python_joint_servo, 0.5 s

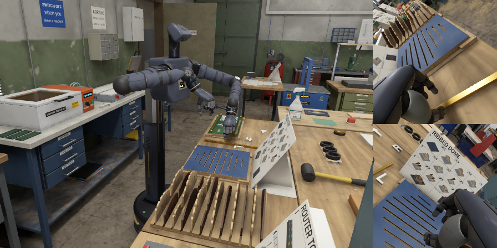R joints 85 86 -74 134 77 -66 35, 425 -291 272, 0 0 -100, 96 29 0, 19, tips 15 23 125, 15 71 125, 6 44 74, -10 40 66, -21 39 59. L joints 71 33 -98 105 71 -37 -3, 441 -14 54, 1 -5 -100, -21 98 -5, 14, tips 15 -26 124, 15 -68 126, 6 -44 74, -10 -40 66, -21 -39 60. Torso joints 781. Base. Camera 961 -1477 653, -46 83 -32, 87 49 2
right.servo_j([1.477, 1.502, -1.296, 2.345, 1.340, -1.156, 0.602])
right.gripper.move(0.019)
right.move_thumb(0.015, 0.023, 0.125)
right.move_index(0.015, 0.071, 0.125)
right.move_middle(0.006, 0.044, 0.074)
right.move_ring(-0.010, 0.040, 0.066)
right.move_little(-0.021, 0.039, 0.059)
left.servo_j([1.231, 0.574, -1.716, 1.831, 1.241, -0.638, -0.061])
left.gripper.move(0.014)
left.move_thumb(0.015, -0.026, 0.124)
left.move_index(0.015, -0.068, 0.126)
left.move_middle(0.006, -0.044, 0.074)
left.move_ring(-0.010, -0.040, 0.066)
left.move_little(-0.021, -0.039, 0.060)
torso.move(0.781)
base.move(0.000, 0.000, 0.000)

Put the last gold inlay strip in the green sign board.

right.servo_j([1.480, 1.502, -1.294, 2.344, 1.344, -1.159, 0.601])
right.gripper.move(0.020)
right.move_thumb(0.015, 0.022, 0.124)
left.servo_j([1.214, 0.534, -1.734, 1.656, 1.418, -0.576, -0.283])
left.gripper.move(0.015)
left.move_thumb(0.016, -0.025, 0.125)
left.move_middle(0.006, -0.043, 0.074)
torso.move(0.779)
